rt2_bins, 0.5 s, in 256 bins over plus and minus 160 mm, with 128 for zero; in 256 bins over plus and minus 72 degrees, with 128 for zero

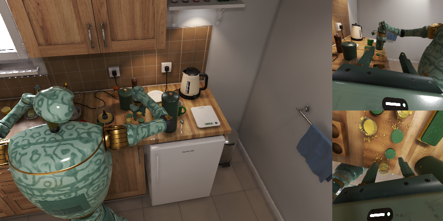R 454 -377 118, 1 1 -100, 46 -89 0, 58. L 484 64 298, -17 -98 1, -98 17 1, 70. Base. Camera -711 -297 1215, 73 -16 -67, -20 -98 2

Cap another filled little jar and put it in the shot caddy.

0 128 125 89 128 128 119 120 128 128 128 128 128 128 94 128 128 128
